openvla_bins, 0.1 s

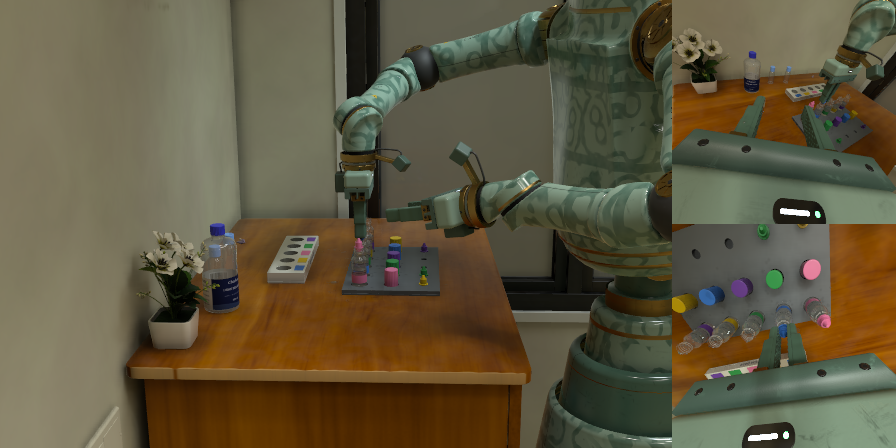R 47 12 1628, 3 97 25, -11 25 -96, 11. L 110 -20 1360, -75 6 65, 63 -20 75, 52. Base. Camera 520, -2 -97 -25

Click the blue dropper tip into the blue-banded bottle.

128 130 129 128 128 128 17 128 128 128 128 128 128 120 128 128 128
